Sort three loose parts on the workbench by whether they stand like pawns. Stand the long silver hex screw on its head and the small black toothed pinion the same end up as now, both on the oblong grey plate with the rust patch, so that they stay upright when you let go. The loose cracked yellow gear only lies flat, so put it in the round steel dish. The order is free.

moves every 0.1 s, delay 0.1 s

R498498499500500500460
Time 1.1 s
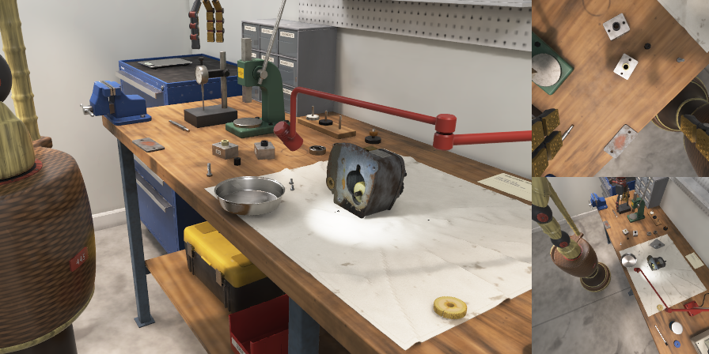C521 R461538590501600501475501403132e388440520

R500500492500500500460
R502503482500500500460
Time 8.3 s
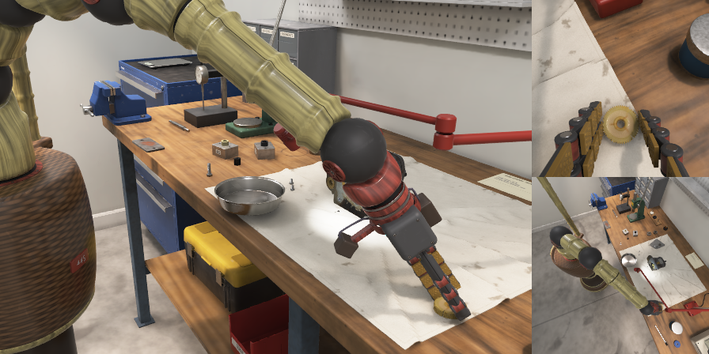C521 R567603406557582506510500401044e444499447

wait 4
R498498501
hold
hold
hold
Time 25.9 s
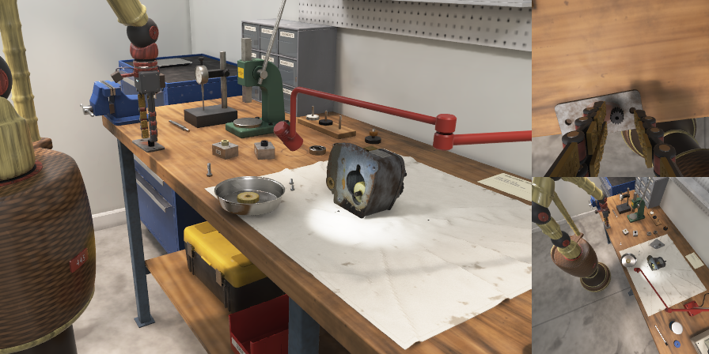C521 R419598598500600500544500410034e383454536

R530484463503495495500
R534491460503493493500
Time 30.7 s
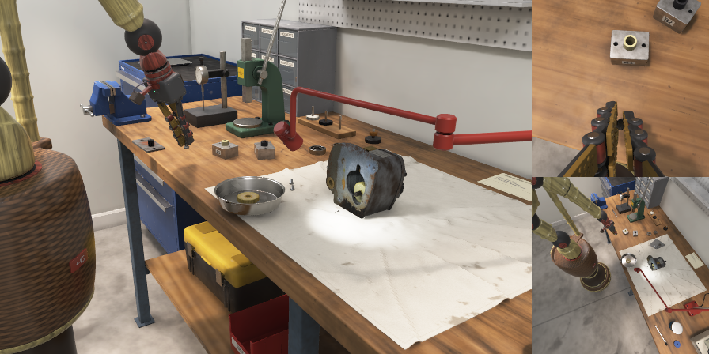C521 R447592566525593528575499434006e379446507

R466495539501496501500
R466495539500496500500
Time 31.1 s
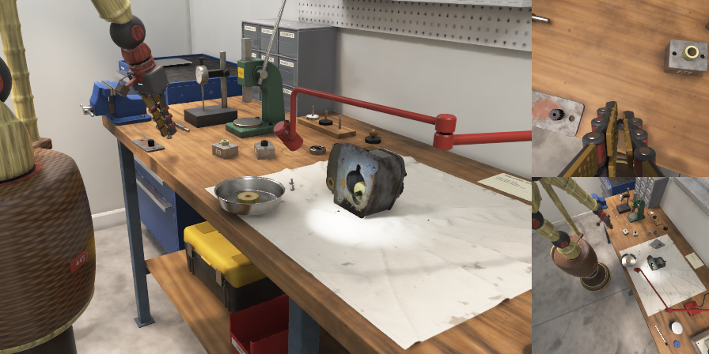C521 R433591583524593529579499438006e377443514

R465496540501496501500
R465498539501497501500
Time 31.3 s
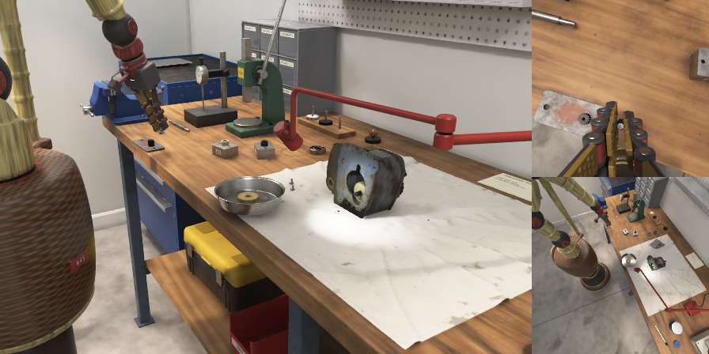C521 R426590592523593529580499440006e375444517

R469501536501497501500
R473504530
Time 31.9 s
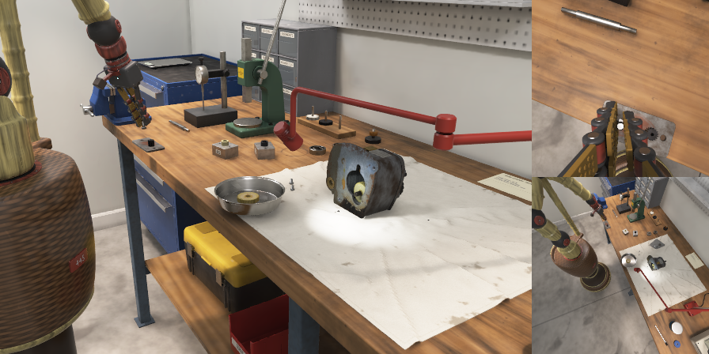C521 R410593610521593531583500444006e372448526

R500498499500500500500
hold
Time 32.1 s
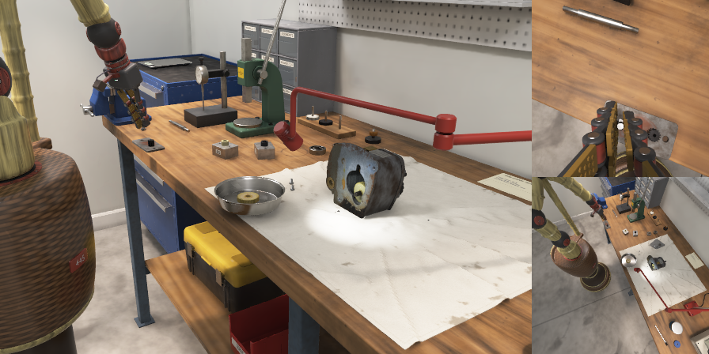C521 R410593610521593531583500444006e372449526

hold
hold
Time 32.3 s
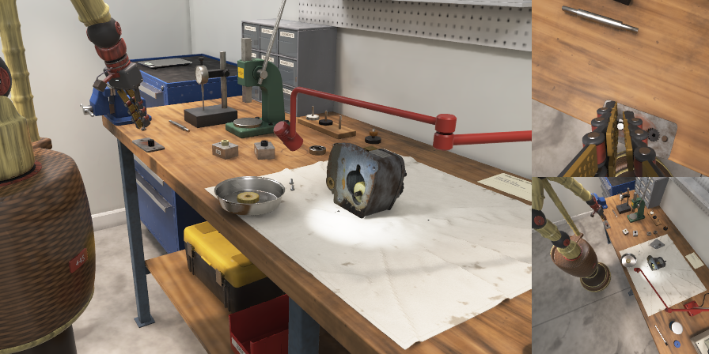C521 R410593610521593531583500444006e372449526

hold
hold
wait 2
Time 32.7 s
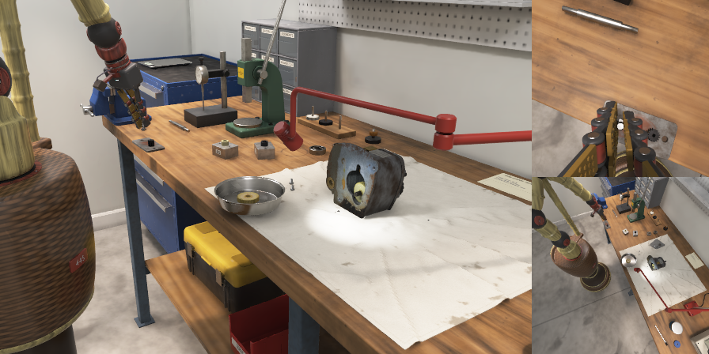C521 R410593610521593531583500444006e372449526

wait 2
R499505499
R499513499
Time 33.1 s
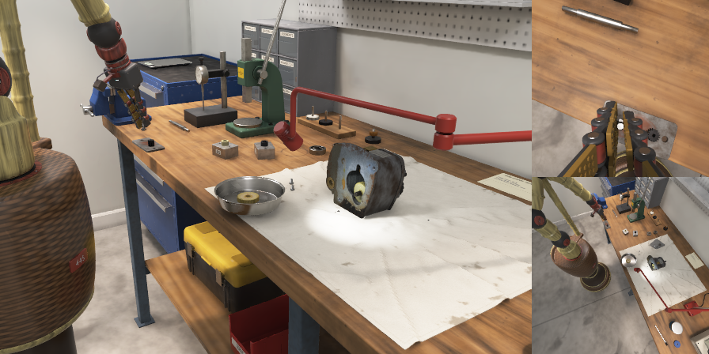C521 R410594610521593531583500444006e372449526

R499516499
R499515499
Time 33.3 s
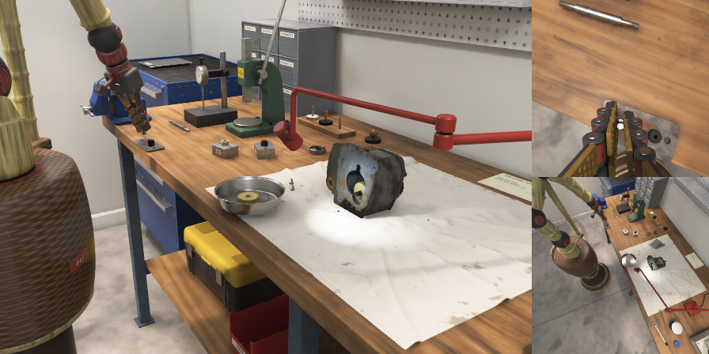C521 R410597610521593531583500444006e373450528

R499511499
R499507498
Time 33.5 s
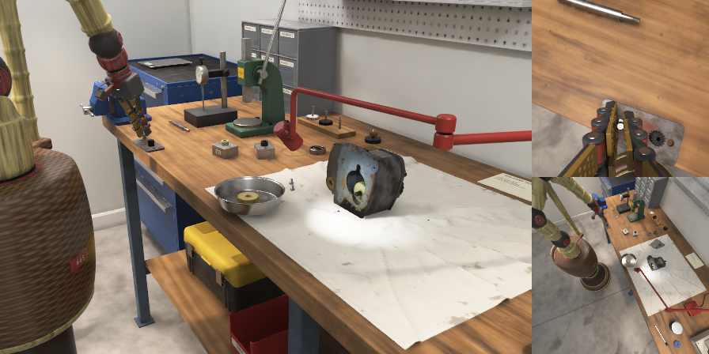C521 R410601610521593531583500444006e374453530

R499502499
R499500499500500500524
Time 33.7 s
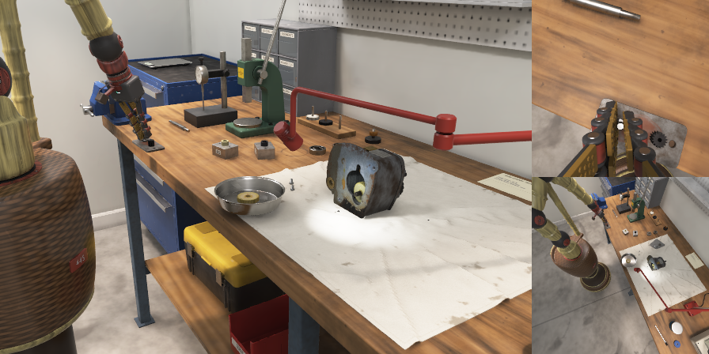C521 R410602610521593531583500444006e374454530

hold
hold
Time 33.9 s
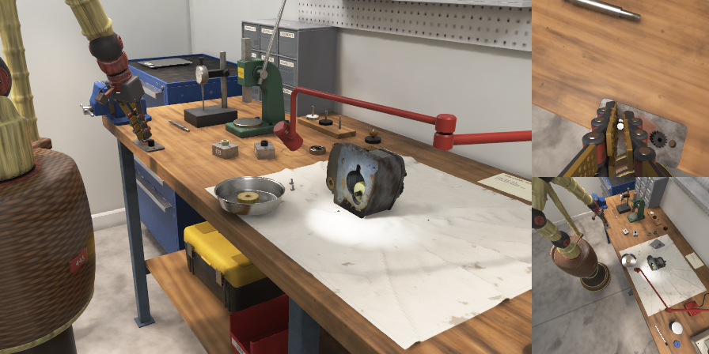C521 R410602610521593531583500444006e374454530

hold
hold
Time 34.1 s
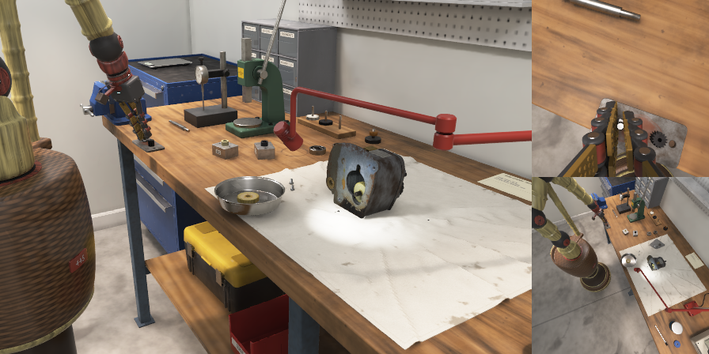C521 R410602610521593531583500444006e374454531

hold
hold
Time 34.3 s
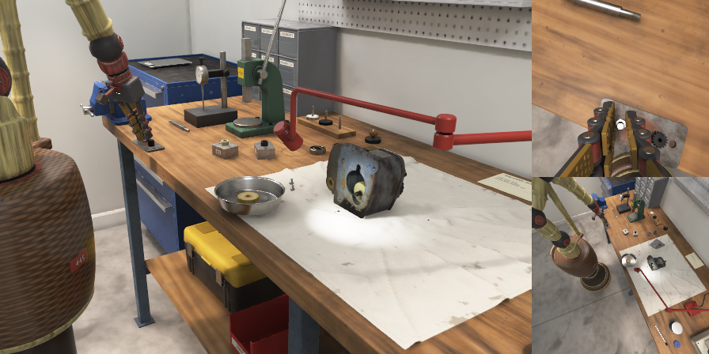C521 R410603610521593531583500444016e374454531

hold
hold
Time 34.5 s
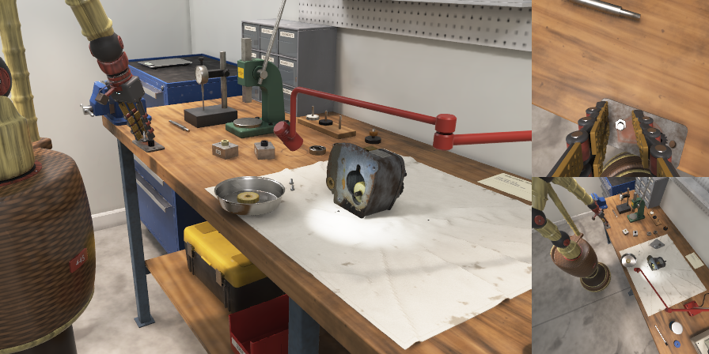C521 R410602610521593531583500444030e374454531

hold
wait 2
R499490499
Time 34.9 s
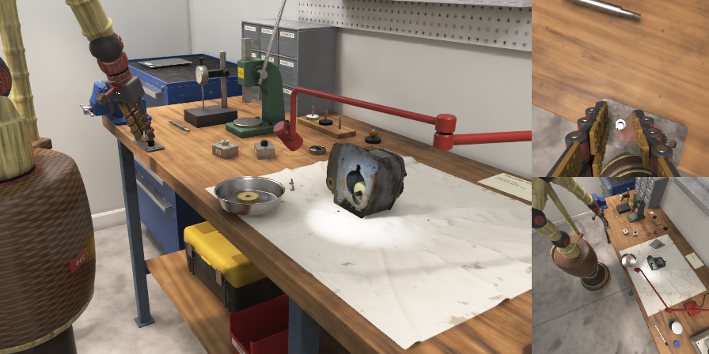C521 R410602610521593531583500444030e374454531

R499480499500500500540
R498469499500500500540
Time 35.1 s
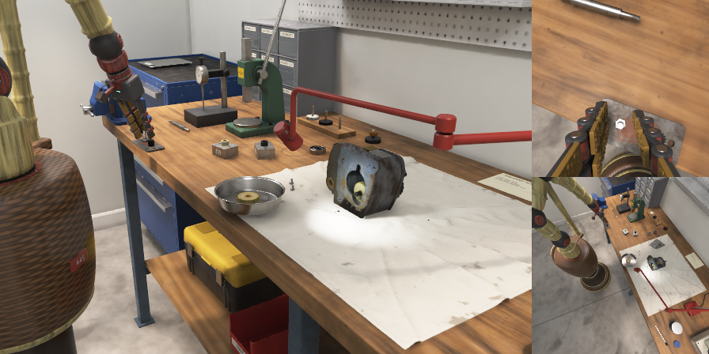C521 R410600610521593531583500444030e374453530

R498463499500500500540
R499459500500500500540
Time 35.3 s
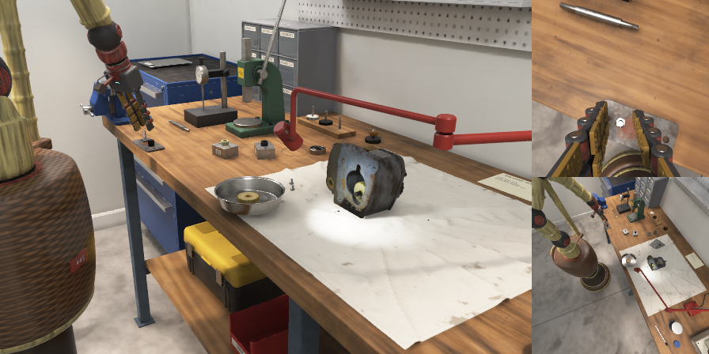C521 R410593610521593531583500444030e373449527

R499461500500500500540
R499470501500500500540
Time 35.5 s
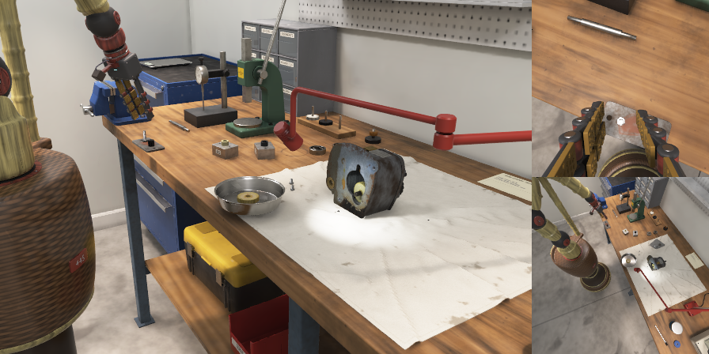C521 R410585610521593531583500444043e371445522

R499480500500500500533
R499489500
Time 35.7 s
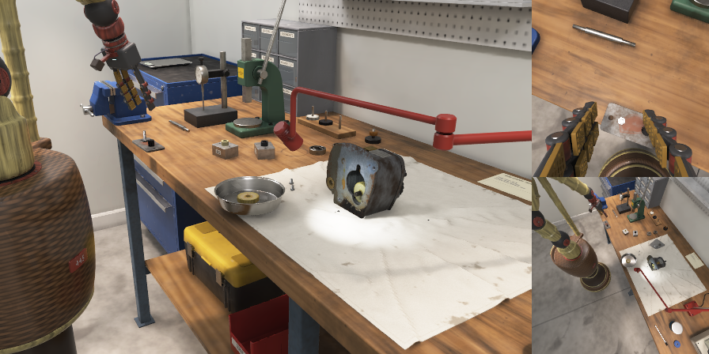C521 R410579610521593531583500444060e369443518

hold
hold
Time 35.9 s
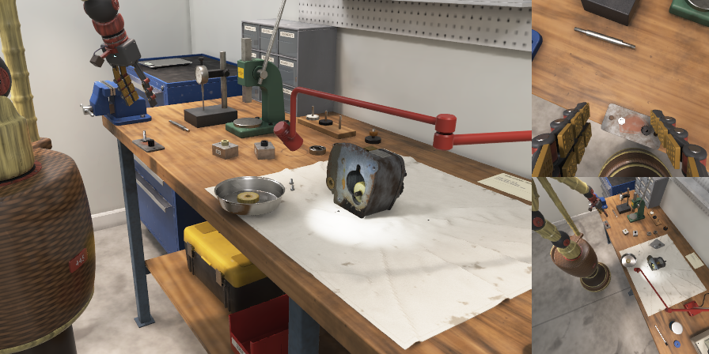C521 R410577610521593531583500444078e369442517

hold
hold
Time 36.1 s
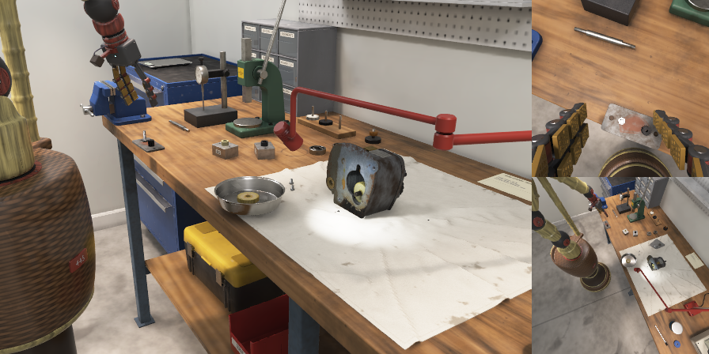C521 R410577610521593531583500444080e369442517

hold
hold
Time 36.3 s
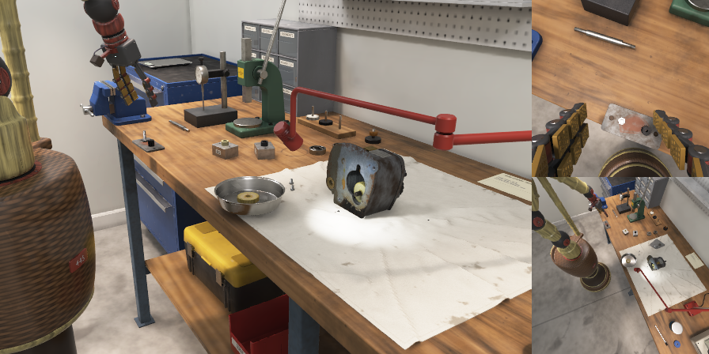C521 R410577610521593531583500444080e369442517

hold
hold
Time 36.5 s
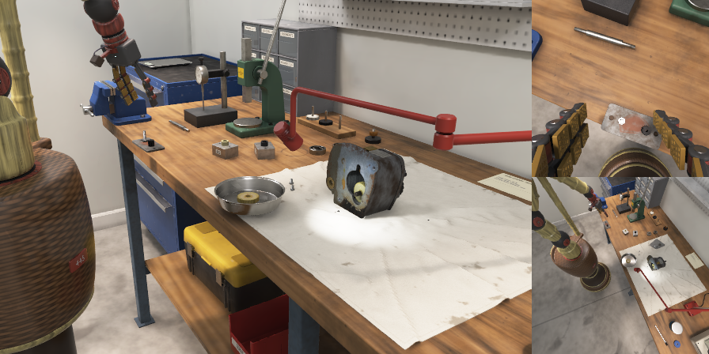C521 R410577610521593531583500444080e369442517

hold
hold
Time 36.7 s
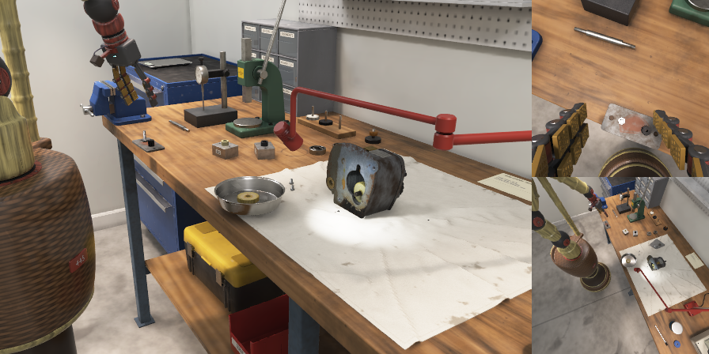C521 R410577610521593531583500444080e369442517

done
